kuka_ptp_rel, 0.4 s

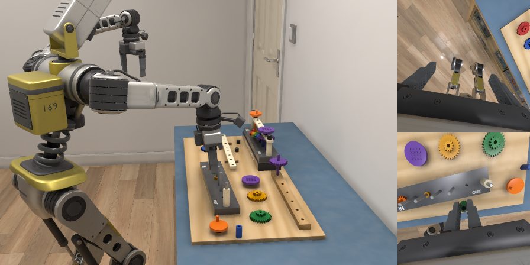R joints 70 127 -80 125 -87 75 37, 194 -510 125, 7 -6 -100, -62 -79 0, 15. L joints 114 35 -86 104 -67 102 -108, 387 116 290, 0 0 -100, 0 -100 0, 110. Torso joints 375. Base. Camera -598 -1260 610, 66 67 -33, 71 -70 -1

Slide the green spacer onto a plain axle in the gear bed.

R: PTP_REL {A1 -0.60, A2 -11.52, A3 4.25, A4 -0.31, A5 -2.31, A6 3.98, A7 11.42}
R: GRIP(0.0)
L: PTP_REL {A1 -0.20, A2 0.13, A3 -0.11, A4 0.39, A5 -0.20, A6 -0.27, A7 0.15}
SET_torso({t1 2.6})
